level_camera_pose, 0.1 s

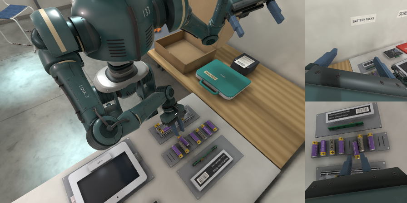R 130 662 320, 36 83 -43, -76 -1 -65, 26. L 340 246 483, 27 32 -91, -94 28 -19, 110. Base. Camera 722, 1 80 60, 100 -1 0
R532666330536583457424499435026 L585561371527532409406528481110 B500500500

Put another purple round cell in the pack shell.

R533668329536582457424499435026
